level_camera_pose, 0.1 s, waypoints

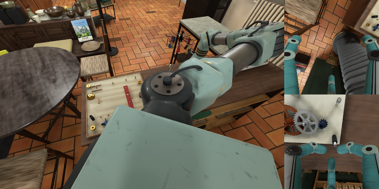R 338 539 586, 0 100 0, 99 0 -13, 27, tips 0 -21 132, 19 11 132, -19 11 132. L -459 278 21, 0 100 0, 32 0 95, 142, tips 0 82 147, 71 -41 147, -71 -41 147. Base. Head -71 53. Camera 653, 0 80 60, 100 0 0
R584635396500600500599500487027t500500500i500500500m500500500 L385569255500600500532500595142t500500500i500500500m500500500 B500500500 E500500

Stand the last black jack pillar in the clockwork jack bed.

R571632390500600500599500487027 E502500
